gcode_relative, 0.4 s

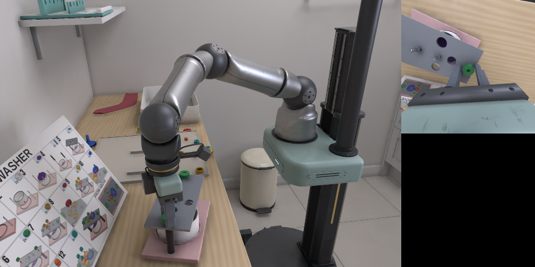R 513 450 922, 0 0 -100, -23 97 0, 34. Base. Camera 489 995 1372, -9 -90 -42, -99 11 -3

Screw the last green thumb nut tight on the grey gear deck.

G91 G1 X0.4 Y0.2 Z0.4 A0.3 B0.2 C33.0 S16.2
